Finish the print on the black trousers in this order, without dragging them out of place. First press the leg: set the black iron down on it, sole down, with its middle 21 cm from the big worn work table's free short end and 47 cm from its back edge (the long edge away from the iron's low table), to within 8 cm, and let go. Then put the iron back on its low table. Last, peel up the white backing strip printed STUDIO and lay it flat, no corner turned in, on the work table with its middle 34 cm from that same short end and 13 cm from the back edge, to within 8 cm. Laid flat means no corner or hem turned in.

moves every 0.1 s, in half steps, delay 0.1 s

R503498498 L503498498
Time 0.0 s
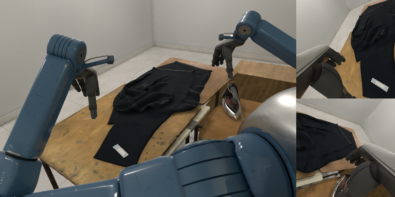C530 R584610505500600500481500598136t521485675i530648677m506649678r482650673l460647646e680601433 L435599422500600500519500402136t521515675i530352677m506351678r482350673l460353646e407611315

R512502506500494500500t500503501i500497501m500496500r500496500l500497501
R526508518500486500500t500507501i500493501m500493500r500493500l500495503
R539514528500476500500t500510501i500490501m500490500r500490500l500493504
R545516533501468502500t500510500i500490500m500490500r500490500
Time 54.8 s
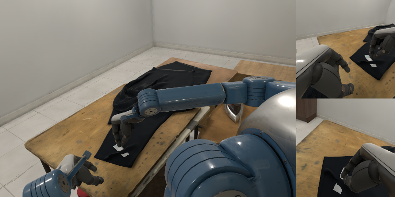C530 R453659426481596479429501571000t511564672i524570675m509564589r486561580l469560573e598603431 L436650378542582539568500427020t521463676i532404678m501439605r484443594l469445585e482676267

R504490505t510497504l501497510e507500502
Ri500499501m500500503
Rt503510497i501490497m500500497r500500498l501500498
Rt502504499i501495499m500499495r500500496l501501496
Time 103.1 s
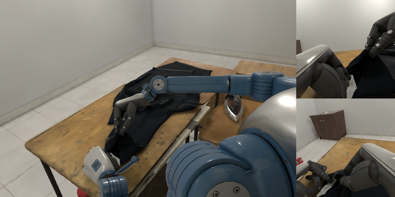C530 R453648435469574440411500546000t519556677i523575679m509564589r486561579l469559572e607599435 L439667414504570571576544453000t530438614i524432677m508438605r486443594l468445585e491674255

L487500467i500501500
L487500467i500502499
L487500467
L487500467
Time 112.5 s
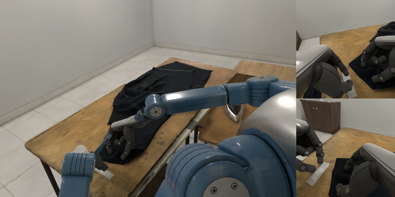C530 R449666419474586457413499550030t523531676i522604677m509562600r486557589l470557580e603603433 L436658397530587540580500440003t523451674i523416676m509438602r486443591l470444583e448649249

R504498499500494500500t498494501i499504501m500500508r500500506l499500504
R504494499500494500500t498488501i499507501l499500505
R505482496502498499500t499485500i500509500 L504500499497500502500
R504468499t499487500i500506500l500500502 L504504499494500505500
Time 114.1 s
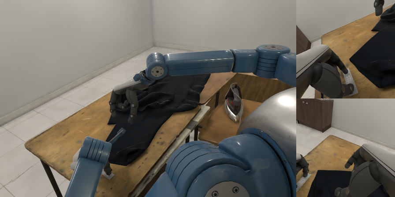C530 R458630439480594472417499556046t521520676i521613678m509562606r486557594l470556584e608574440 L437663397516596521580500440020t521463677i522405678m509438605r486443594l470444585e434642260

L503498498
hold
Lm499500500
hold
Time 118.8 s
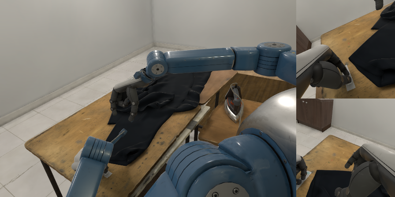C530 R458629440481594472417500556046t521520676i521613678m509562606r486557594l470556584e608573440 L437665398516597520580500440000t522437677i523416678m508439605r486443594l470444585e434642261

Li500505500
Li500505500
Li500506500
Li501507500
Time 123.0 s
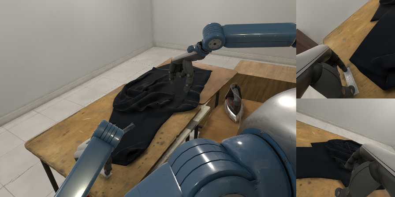C530 R524614474486599490441500581046t521520676i521613678m509562606r486557594l470556584e663557441 L434664400500600500579500439031t521469676i522397678m509438605r486443594l470444585e419632278

L503504498
L502498499
hold
hold
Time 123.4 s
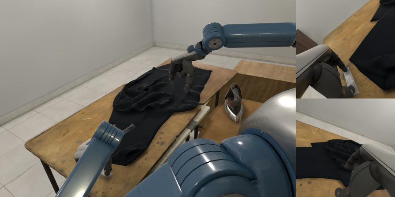C530 R524613474486599490441499581046t521520676i521613678m509562606r486557594l470556584e663557441 L434665400500600501579501439031t521469676i522397678m509438605r486443594l470444585e420632277

hold
L503498498
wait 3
L503502498500500503500i499500500
hold
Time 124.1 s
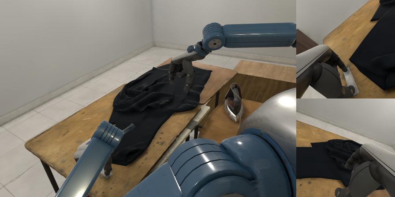C530 R524614474486599490441500581046t521520676i521613678m509562606r486557594l470556584e663557441 L434665400500600501579500439031t521469676i522397678m509438605r486443594l470444585e419632278

L502504496
Lt501501500
hold
Lt500502501
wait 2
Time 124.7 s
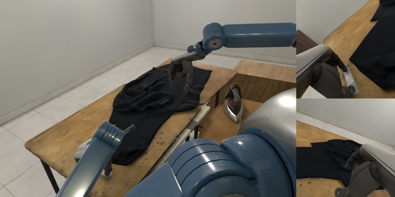C530 R524614474486599490441499581046t521520676i521613678m509562606r486557594l470556584e663557441 L434665400499600501579501439030t521469676i521397678m509438605r486443594l470444585e419632277

Li500501500
Lt500503500
hold
Lt500501500
L503504498t500496500i500504500
Li500505500
Lt500495500i500506500
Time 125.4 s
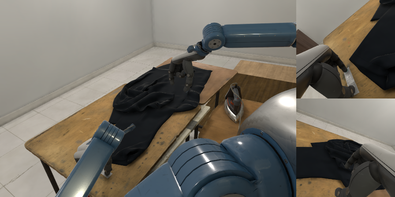C530 R524614474486599490441500581046t521520676i521613678m509562606r486557594l470556584e663557441 L434665400499600501579501439030t521469677i521397678m509439605r486443594l470444585e419632278

Lt500495500i500506500
Lt500495500i500507500
Lt500495500i500507500
Lt500495500i500508499
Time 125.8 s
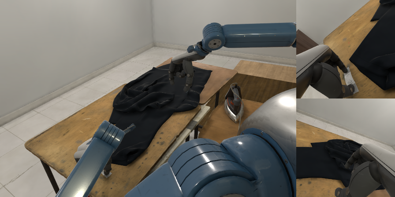C530 R524614474486599490441499581046t521520676i521613678m509562606r486557594l470556584e663557441 L434665400499600501579501439024t521465677i521401679m509439605r486443594l470444585e419632278

Lt500495500i501509499
Lt500495500i501508499
Lt500495500i501505500
Lt500495500i500505500
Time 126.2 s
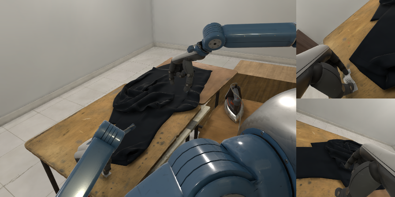C530 R524613474486599490441499581046t521520676i521613678m509562606r486557594l470556584e663557441 L435665400499600500579501439015t521461677i522410678m509439605r486443594l470444585e419632278

Lt500494499i500505500
L499504498t500492499i500505500
Li501505500
Lt500495500i501505500
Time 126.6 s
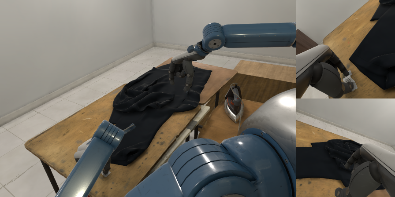C530 R524614474486599490441499581046t521520676i521613678m509562606r486557594l470556584e663557441 L434665400499600500579501439007t521456677i522416678m509439605r486443594l470444585e419632278

Lt500496500i501505500
Lt500496500i501506500
L505504496t500496500i501507500
Lt500496500i501508499
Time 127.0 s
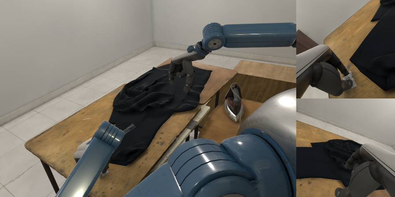C530 R524614474486599490441499581046t521520676i521613678m509562606r486557594l470556584e663557441 L434664400498600501579502439000t522450677i523420679m509439605r486443594l470444585e419632278

Lt500496500i501510498
Lt500494500
L502504499t500494500
Lt500496499i501505499
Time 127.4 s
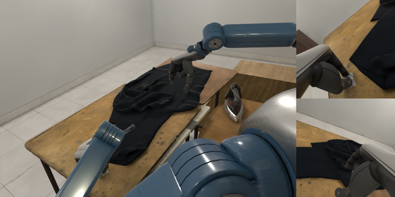C530 R524613474486599490441499581046t521520676i521613678m509562606r486557594l470556584e663557441 L434664400499600501579501439000t521447677i524427678m509439605r486443594l470444585e419632278

Lt501492497i502510497m500500498r500500497l500500498
Lt501488496i502514495m500501495r500500496l501500496
Lr500500496
Lt501487496m500500495r500500496l501499496
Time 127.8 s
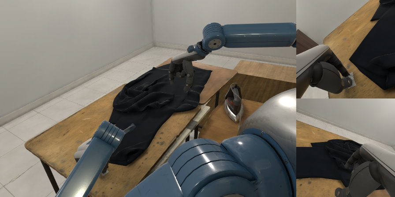C530 R524614474486599490441499581046t521520676i521613678m509562606r486557594l470556584e663557441 L434665400499600500579501439000t521447677i524427678m509439603r486443591l470444583e419632278

Lm500500495r500500496l501499496
Lr500500496
Lm500500496r500499496l500499497
Lm500500496r499499496l500499497
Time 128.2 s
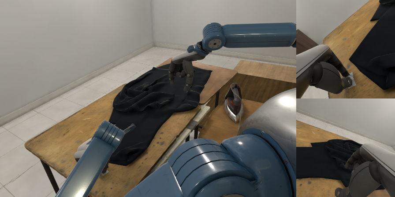C530 R524614474486599490441499581046t521520676i521613678m509562606r486557594l470556584e663557441 L434665400499600500579501439000t521447677i524427678m509439596r486443586l470443578e419632278

Lm500500496r499499496l500499497
L502498499500500500500m500499497r499499497l500499497
L502488499m500499497r500498498
L500474500501500502500m500498498r500498498l500499498
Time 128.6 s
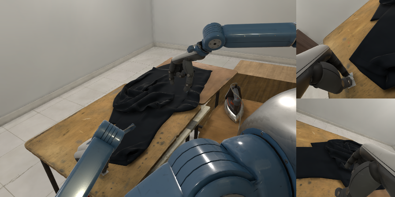C530 R524614474486599490441499581046t521520676i521613678m509562606r486557594l470556584e663557441 L434665400499600500579501439000t521446677i524427678m509439592r486442582l469442574e419632278

L499454506m500498498
L496440515r499498499
L493440523
L491448527
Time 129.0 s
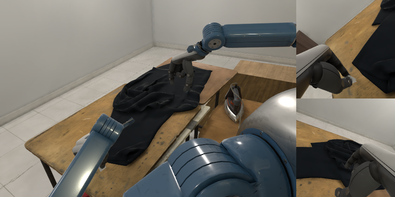C530 R524613474486599490441499581046t521520676i521613678m509562606r486557594l470556584e663557441 L434657401499600501579502439000t521446677i524427678m509436589r486440580l469441572e417630282

L493466520e485484534
hold
L502496499
hold
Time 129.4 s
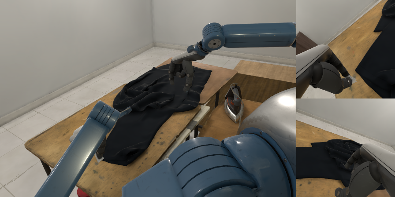C530 R524614474486599490441500581046t521520676i521613678m509562606r486557594l470556584e663556441 L432650405499600500579501439000t521446677i524427678m509436589r485439580l469441572e414627288

hold
hold
hold
L503498500
L503498500
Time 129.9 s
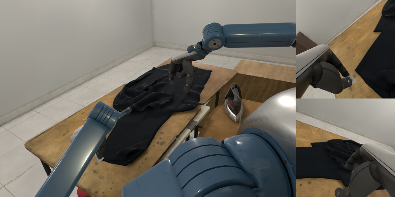C530 R524614474486599490441500581046t521520676i521613678m509562606r486557594l470556584e663556441 L432650405499600501579501439000t521446677i524427678m509436589r485439580l469441572e414627288

hold
hold
L493498518
L487496540
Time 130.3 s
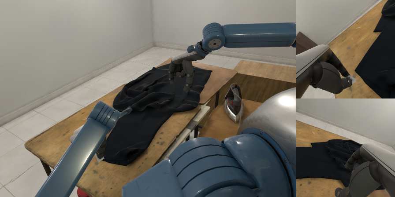C530 R524614474486599490441500581046t521520676i521613678m509562606r486557594l470556584e663556441 L432650406499600501579501439000t521446677i524427678m509436589r485439580l469441572e414627288

L479496559
L475494569
L472494582
L468494594
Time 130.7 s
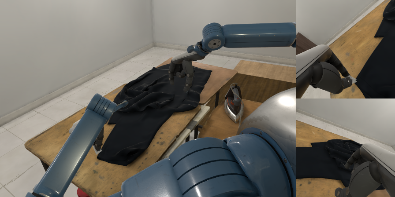C530 R524614474486599490441500581046t521520676i521613678m509562606r486557594l470556584e663556441 L427650419499600500579501439000t521446677i524427678m509436589r485439580l469441572e414628299

L465494602
L463492606
L463492606
L463492606e522502591
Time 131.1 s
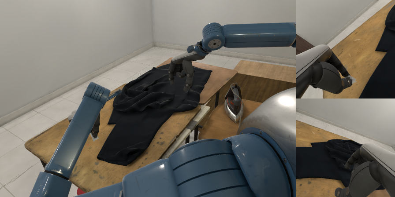C530 R524614474486599490441500581046t521520676i521613678m509562606r486557594l470556584e663556441 L418649440500600499580499439000t521446677i524427678m509436589r485439580l469441572e417630318

L463494606e522496591
L461492607506500501500
L463492606
L463492606
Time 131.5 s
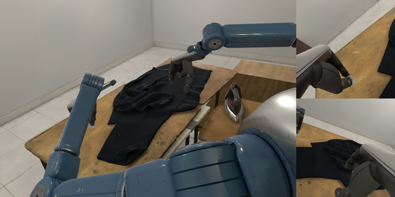C530 R524614474486599490441499581046t521520676i521613678m509562606r486557594l470556584e663556441 L410648463501600498579498439000t521446677i524427678m509436589r485439580l469441572e421629338

L465500602
L465508599
L470516586
L474524572
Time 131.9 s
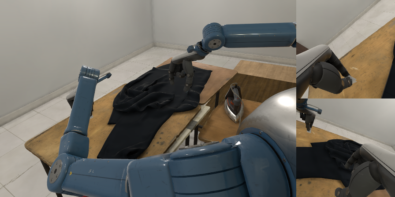C530 R524614474486599490441499581046t521520676i521613678m509562606r486557594l470556584e663556441 L401650484502600498579497439000t521446677i524427678m509436589r485439580l469441572e428626357

L481526557
L485526544
L492520529
L494516519502500503500
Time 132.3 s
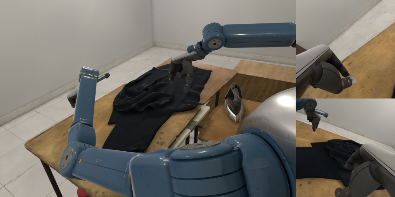C530 R524614474486599490441499581046t521520676i521613678m509562606r486557594l470556584e663556441 L397656495501600499579498439000t521446677i524427678m509436589r485439580l469441572e434623368

L498506511
hold
hold
hold
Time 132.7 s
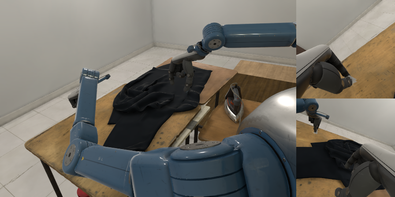C530 R524614474486599490441500581046t521520676i521613678m509562606r486557594l470556584e663556441 L396658498500600499579499439000t521446677i524427678m509436589r485439580l469441572e436622370

hold
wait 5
L502498496
L502500496
L502502499t501488496
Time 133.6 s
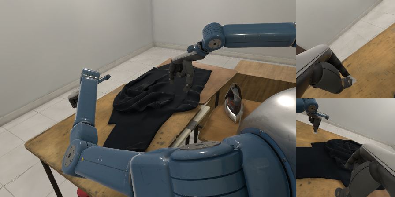C530 R524614474486599490441500581046t521520676i521613678m509562606r486557594l470556584e663556441 L396658498500600500579500439000t521446677i524427678m509436589r485439580l469441572e435623370

Lt501495498i501504498m500501504r500501502l501501502
Lt500509499i498484502m500501508r501504505l501502504
Lt500518500i498475501m500501513r500503512l501503510
Lt500519501i498477500m500501507l501502506
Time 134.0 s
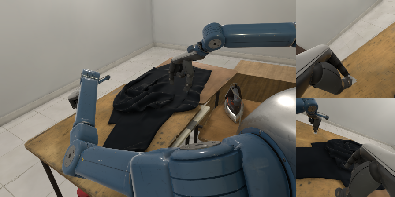C530 R524614474486599490441500581046t521520676i521613678m509562606r486557594l470556584e663556441 L396659498500600500579500439000t521447676i523424678m509437593r486441582l469442574e436623370

Lm500500503l500501503
Lt500504500m500500503r500500503l500500502
hold
Lm500500503l501500502
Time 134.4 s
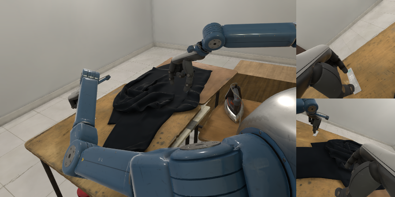C530 R524614474486599490441500581046t521520676i521613678m509562606r486557594l470556584e663556441 L396659498500600500579500439024t521465677i522402678m509438602r486443592l469444581e436623370

Lm500500502l501500502
hold
hold
L502474496t500503500i500498500
L504452495t500506500i500494500e494478509
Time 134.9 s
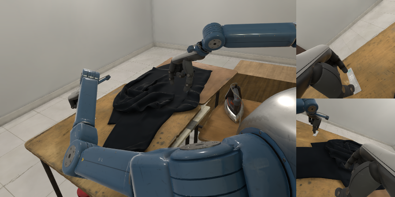C530 R524614474486599490441500581046t521520676i521613678m509562606r486557594l470556584e663556441 L396659498500600500579500439025t521466677i522401678m509438605r486443594l470444584e436623370

L506428491t500509500i500491500
L508418481500500500500t500510500i500490500
L515410466t500509500i500492500
L521408451
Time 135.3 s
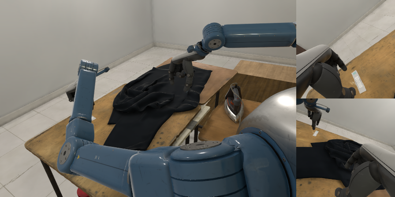C530 R524614474486599490441500581046t521520676i521613678m509562606r486557594l470556584e663556441 L397644495500600501580501439041t521476677i522390678m509438605r486443594l470444584e433619369

L527416437
L531426429
L531436429
L529444435e480490477
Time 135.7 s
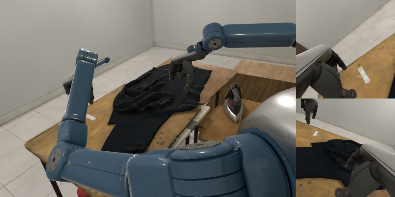C530 R524614474486598490441500581046t521520676i521613678m509562606r486557594l470556584e663556441 L403628482499600502580502439046t521480677i522387678m509438605r486443594l470444584e427618363

L523452445
L520462457
L512478476
hold
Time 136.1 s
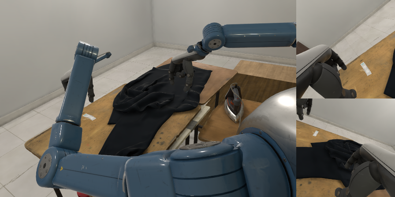C530 R524614474486599490441500581046t521520676i521613678m509562606r486557594l470556584e663556441 L407619472499600502580502439047t521480677i522387678m509438605r486443594l470444584e423617357

hold
hold
hold
hold
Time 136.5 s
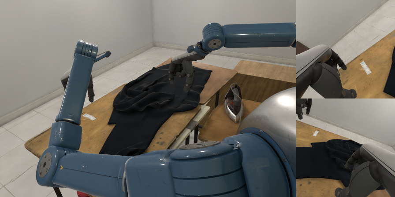C530 R524614474486599490441500581046t521520676i521613678m509562606r486557594l470556584e663556441 L407619472500600500579500439047t521480677i522387678m509438605r486443594l470444584e423617357

L504496495
hold
hold
hold
hold
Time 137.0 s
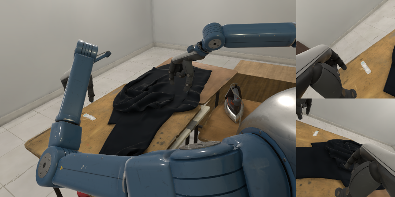C530 R524614474486599490441499581046t521520676i521613678m509562606r486557594l470556584e663556441 L408619471500600500579500439047t521480677i522387678m509438605r486443594l470444584e423617357

hold
hold
hold
hold
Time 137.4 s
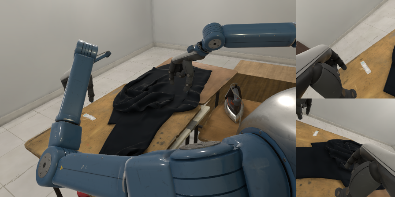C530 R524614474486599490441500581046t521520676i521613678m509562606r486557594l470556584e663556441 L408619471500600500579500439047t521480677i522387678m509438605r486443594l470444584e423617357

hold
hold
hold
hold
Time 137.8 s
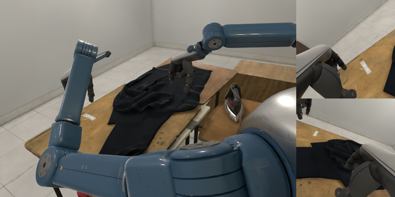C530 R524614474486599490441500581046t521520676i521613678m509562606r486557594l470556584e663556441 L408619471500600500579500439047t521480677i522387678m509438605r486443594l470444584e423617357

done
